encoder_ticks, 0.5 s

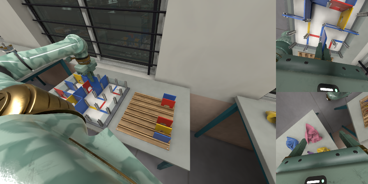R joints 115 -20 68 96 3 154 30, 403 -412 461, 0 0 -100, 0 100 0, 110. L joints 115 108 -106 109 122 -112 -31, 294 568 205, 0 0 -100, 94 35 0, 3. Torso joints 324. Base. Head 41 48. Camera 131 52 591, 51 44 -74, 65 -76 0
3356,1820,2817,3145,2081,3803,2390,110,3354,3271,837,3283,3433,774,1691,3,324,0,0,2048,2510,2590

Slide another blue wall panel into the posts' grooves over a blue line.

3356,1820,2817,3145,2081,3803,2390,110,3351,3277,841,3271,3430,773,1675,0,324,0,0,2048,2509,2590
